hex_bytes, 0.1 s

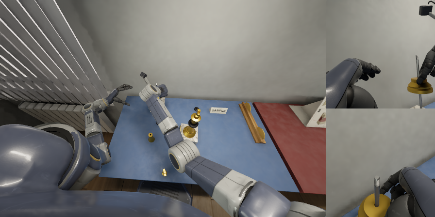R -38 527 528, -29 82 49, 85 -1 53, 28, tips 15 16 124, 15 72 125, 7 45 62, -10 43 56, -22 42 51. L -224 533 494, 86 45 25, -18 71 -68, 96, tips 15 12 123, 21 -106 124, 4 -106 125, -13 -107 122, -28 -104 102. Base. Head 16 53. Camera 1475, 0 81 59, 100 0 0

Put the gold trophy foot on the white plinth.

7837F88B1800800800DDD800800800800800800800800800800800800800800800800800800800800800000800800800800800800800800800800800800800800800800800800800800
